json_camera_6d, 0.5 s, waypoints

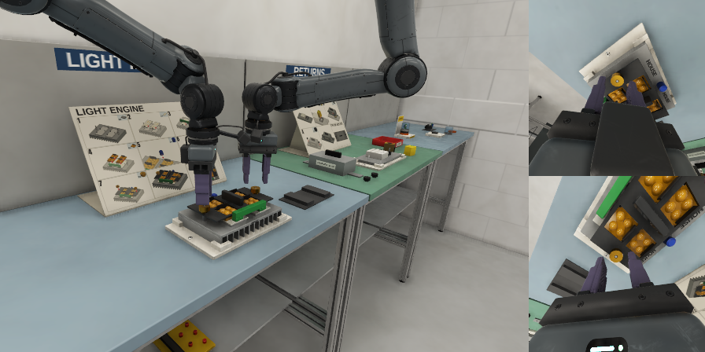R -24 5 829, -6 94 32, -98 0 -17, 40. L -136 43 704, -5 95 32, -5 -32 94, 40. Base. Camera 381, 5 -95 -32
{"right": {"position": [-0.024, 0.005, 0.829], "rotation": [0.164, 0.329, -0.930, -0.985, -0.001, -0.174], "gripper": 0.040}, "left": {"position": [-0.136, 0.043, 0.704], "rotation": [-0.998, -0.026, -0.063, -0.051, -0.324, 0.945], "gripper": 0.040}, "base": [0.000, 0.000, 0.000]}

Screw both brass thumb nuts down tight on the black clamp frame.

{"right": {"position": [-0.019, -0.060, 0.807], "rotation": [0.688, 0.270, -0.673, -0.724, 0.191, -0.663], "gripper": 0.040}, "left": {"position": [-0.134, -0.023, 0.683], "rotation": [-0.790, 0.159, -0.592, -0.611, -0.281, 0.740], "gripper": 0.040}, "base": [0.000, 0.000, 0.000]}
